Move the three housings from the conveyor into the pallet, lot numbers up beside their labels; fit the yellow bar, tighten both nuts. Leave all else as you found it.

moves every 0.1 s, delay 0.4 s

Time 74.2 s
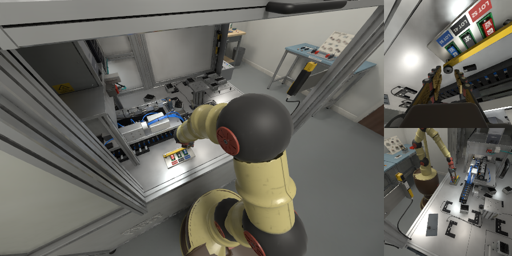C549 R495679370508589544402500518037e526539281

R502501500483490501500
R501500500482489500500
R500500499483489500500
R500499500487488500500
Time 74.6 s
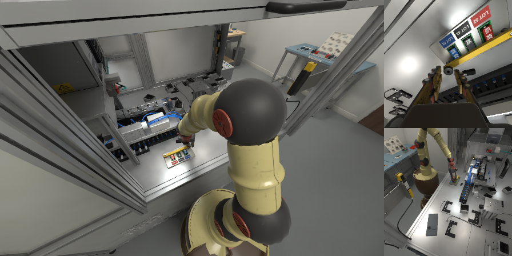C549 R495680370503596529400501507037e524535289

R501499499492490500463
R502499499497494500500
hold
R501498499500500500500
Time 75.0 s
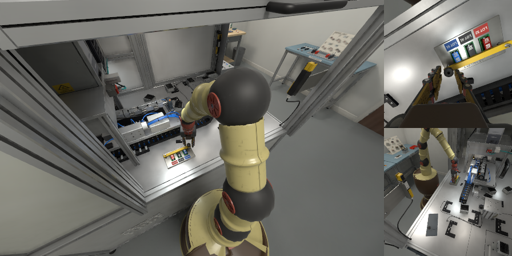C549 R495681370500600504400500490037e523537299

hold
hold
hold
hold
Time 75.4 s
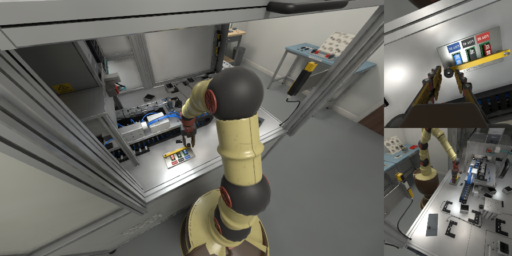C549 R495681370500600500402500483036e523538301

hold
hold
R503499500500507499500
R503499500500528499500
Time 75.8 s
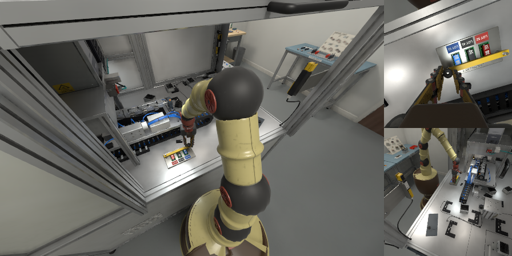C549 R495681370500600500401499483026e523538301

R503499500501547499500
R503499500501555499500
R503499500500557499500
R503499500500557499500
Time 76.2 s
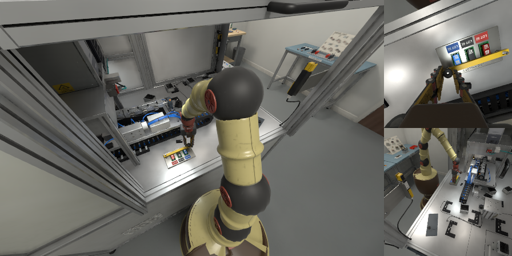C549 R495681370500600499400500500026e523538301

R503499500500557499500
R503499500500557499500
R503499500500557499500
R503499500500557498500
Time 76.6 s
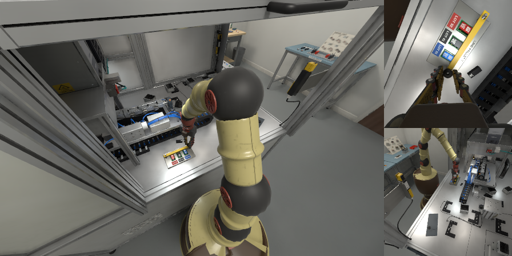C549 R495681370499600499425500567026e523538301

R502499500500557498500
R502499500500556499500
R502499500501557500500
R502499500501557499500
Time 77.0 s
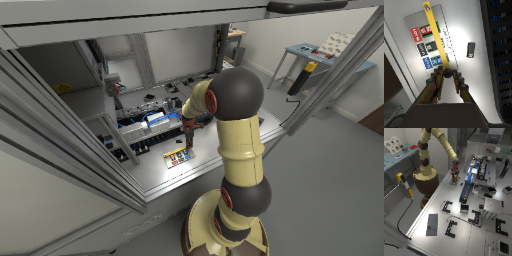C549 R495681370500600500511500599026e523538301

R502499500501557499500
R502499500501557499500
R502499500501557499500
R502499501501556499500
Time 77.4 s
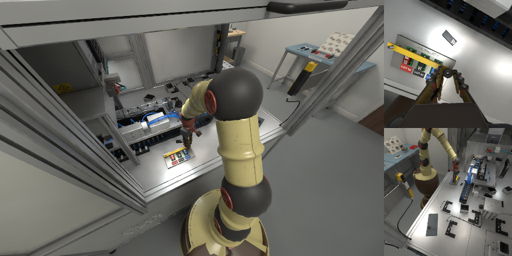C549 R495681370500600499575501566026e523538301

R502499501501556499500
R502499501501557499500
R502499501501557499500
R502499501501557499500
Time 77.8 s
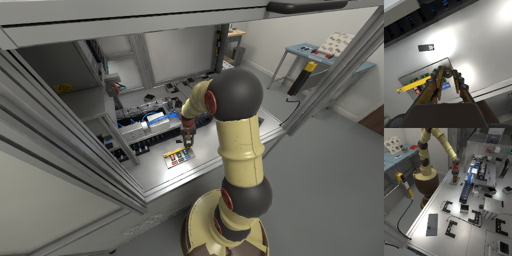C549 R495681370500600499599500488026e523538301

R502499501501557499500
R502499501500557499500
R503499501500556499500
R503499501501556499500
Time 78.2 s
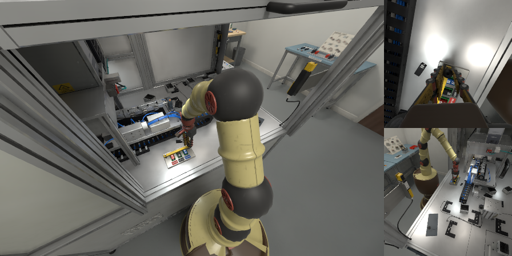C549 R495681370499600500548500412026e523538301

R503499501501557499500
R503499501501557499500
R503499501501550499500
R503499501501529499500
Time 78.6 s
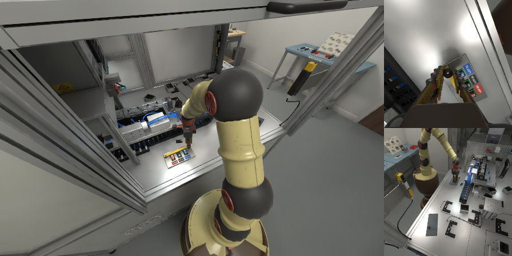C549 R495681370499600499467499406026e523538301

hold
hold
R503499501500500499510
hold
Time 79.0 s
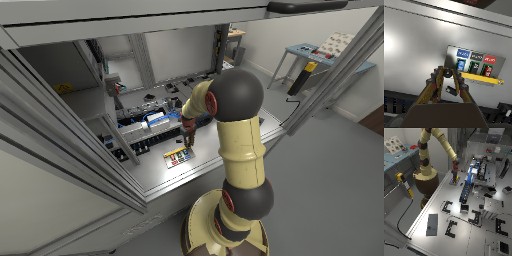C549 R495681370499600499417499445026e523539301

hold
R503499500501500499500
R502499500
hold
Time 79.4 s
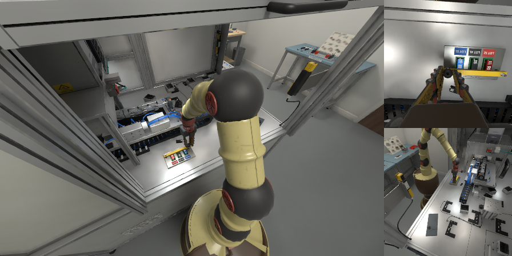C549 R495681370499600499415499447026e523539301

R500498499500499500500
R501498499500483500500
R501499499500461500500
R501499499500448500500
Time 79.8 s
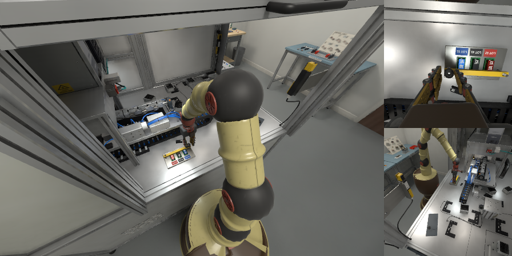C549 R495681370500600500415500447036e523539300

R501498500500444501500
R501498500499444501500
R501499499499444500500
R501499499500444500500
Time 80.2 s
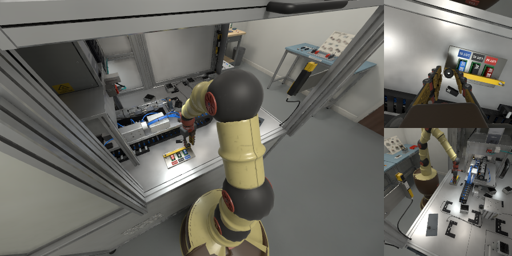C549 R495681370500600500450500414036e523539300

R501498500500444501500
R501498500499444501500
R501498499499444500500
R501499499500444500500
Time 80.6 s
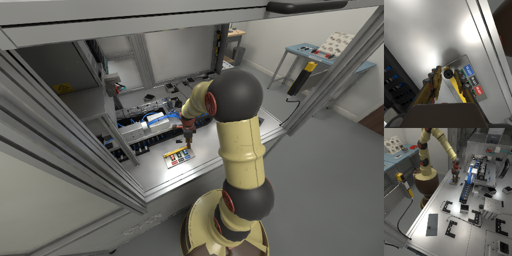C549 R495681370500600500531500405036e523539300

R501499499500444501500
R501499499500445501500
R501498500500445500500
R501498500499444500500
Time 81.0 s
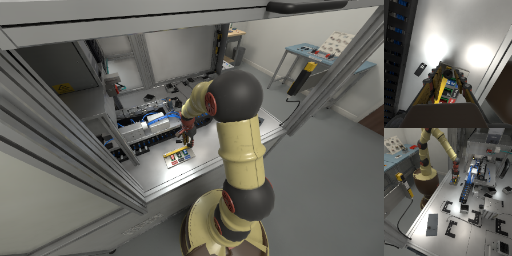C549 R495681370500600500592499460036e523539300

R501499499499444500500
R501499499500444501500
R501498499500444501500
R501498499500444500500
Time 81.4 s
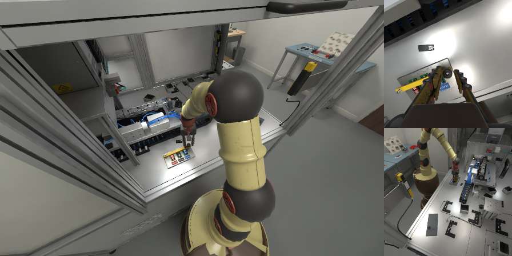C549 R495681370500600500591500541036e523539300

R501499500500444500500
R501499500500444500500
R501499500499444500500
R501498499499444501500
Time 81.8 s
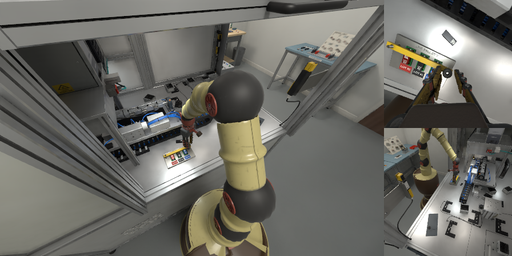C549 R495681370500600500540500592036e523539300

R501498499500444501500
R501498499500444501500
R501499499500444500500
R501499499500444500500
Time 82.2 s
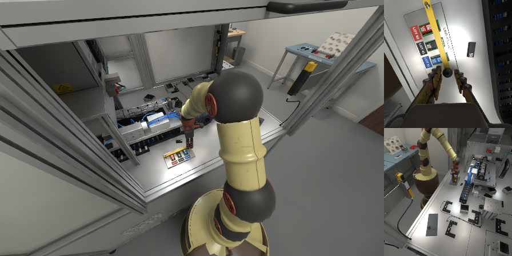C549 R495681370500600499449501586036e523539300

R501499499500445500464
R501498499499461501500
R501498500499483501500
R501499500500497500500
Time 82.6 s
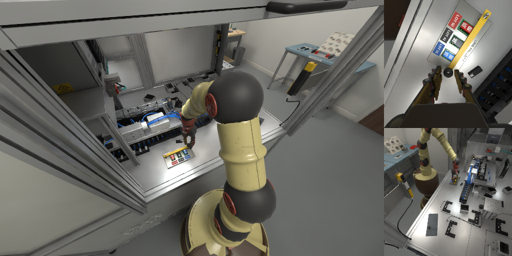C549 R495681370500600500404500529036e523539300

hold
hold
hold
hold
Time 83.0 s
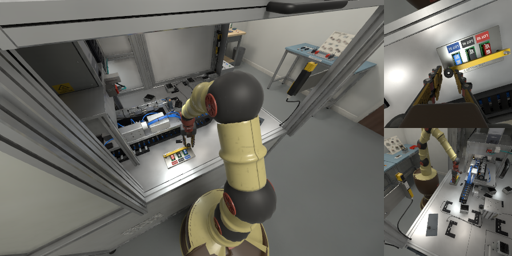C549 R495681370500600499401500483027e523539300

hold
R503499499500517500500
R503499499500540500500
R503499499500553499500
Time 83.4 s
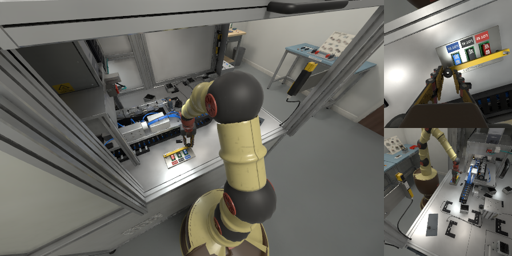C549 R495681370500600500401500484026e523539300

R503499499501557499500
R503499499501557499500
R502499499500557499500e498500506
R502499500500557500500
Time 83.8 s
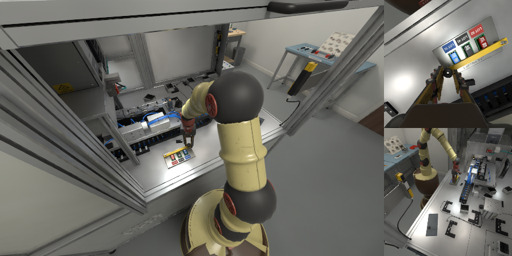C549 R495681370500600499405500531026e523539300

R502499500500557499500
R502499500500557499500
R502499500500557500500
R502499500501557500500
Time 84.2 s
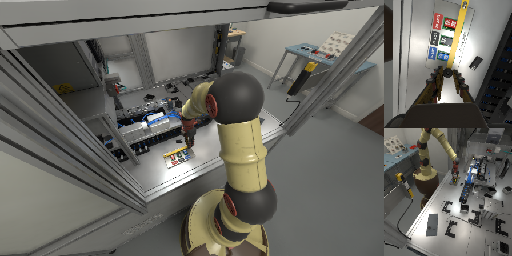C549 R495682370500600500460500592026e523540300

R502499500501558500500
R502499501501558499500
R502499501501557499500
R502499501501557499500
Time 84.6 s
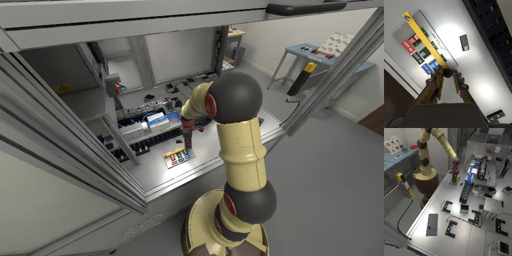C549 R495682370500600500541500591026e523540300

R502499501501557499500
R502499501501557499500
R502499501501557499500
R502499501501557499500
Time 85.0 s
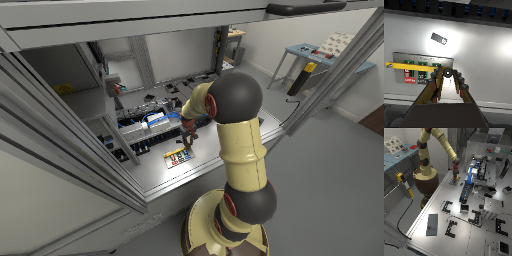C549 R495682370500600499596500529026e523540300

R503499501501557499500
R503499501501557499500
R503499501501557499500
R503499501501557499500
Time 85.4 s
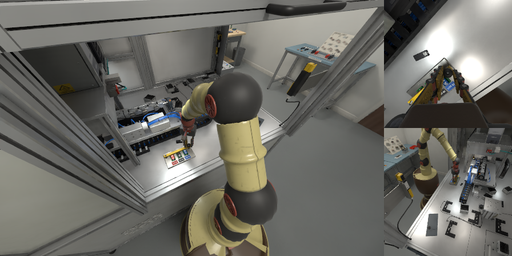C549 R495682370500600499585500448026e523540301

R503499501501557499500
R503499501501557499500
R503499501501557498500
R503499501501557498500
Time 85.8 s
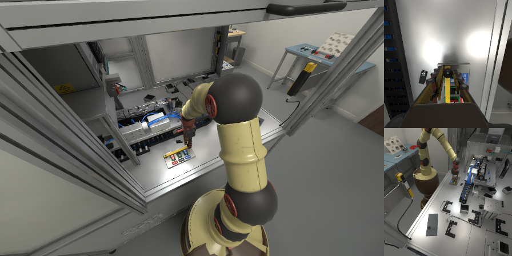C549 R495682370499600499528499404026e524540300

R503499500501556499500
R503499500501540499500
R503499500501518499500
hold
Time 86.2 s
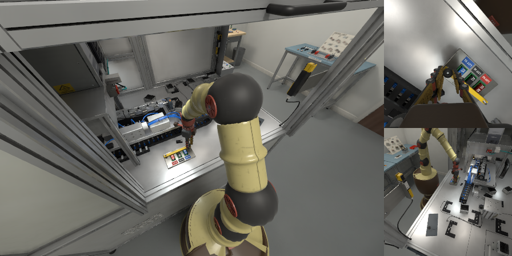C549 R495682370500600499447499415026e523540300

hold
R503499500500500499510
hold
hold
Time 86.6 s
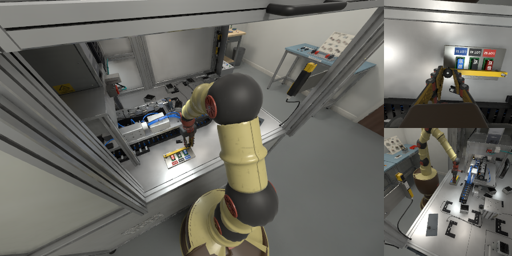C549 R495682370499600500415499448026e523540300

hold
hold
hold
hold
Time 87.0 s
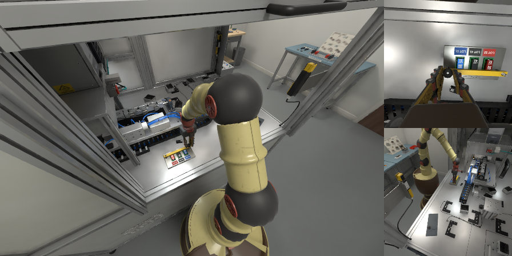C549 R495682370499600499415499448026e523540300

R501498499500484500500
R501498499500461500500
R501498500500447501500
R501499500500444501500
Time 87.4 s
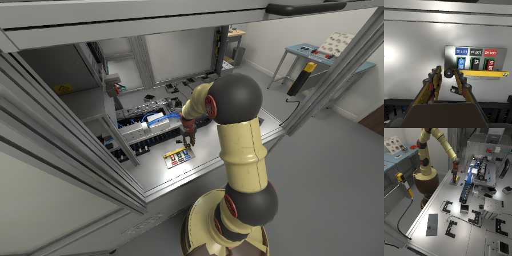C549 R495682370500600499415500448036e523540300

R501499500500444500500
R501499499500444500500
R501498499499444501500
R501498499499444501500
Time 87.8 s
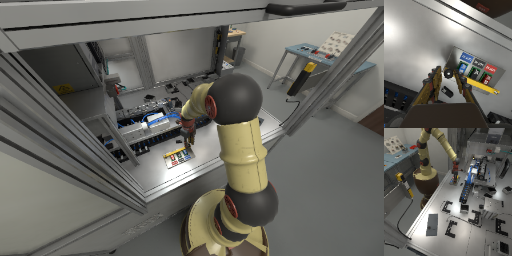C549 R495682370500600500458500409036e523540300

R501499500500444500500
R501499499500444500500
R501498499499444500500
R501498499499444501500
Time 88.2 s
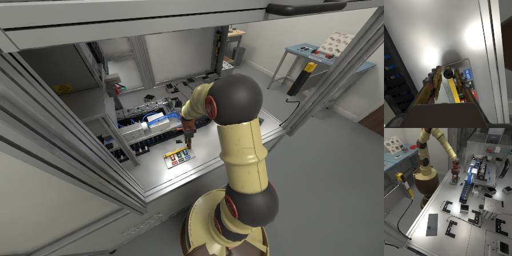C549 R495682370500600500549500413036e523540300

R501499500500444501500
R501499500500444500500
R501499499500444500500
R501499499499444500500
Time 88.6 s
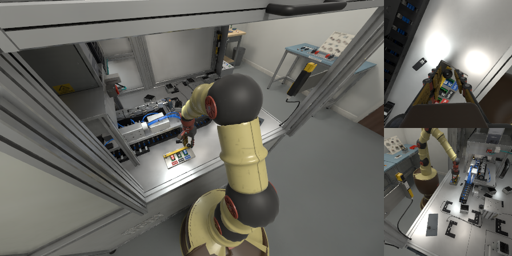C549 R495682370500600500595499469036e523540300

R501498499499444501500
R501498500500444501500
R501499500500444501500
R501499499500444500500
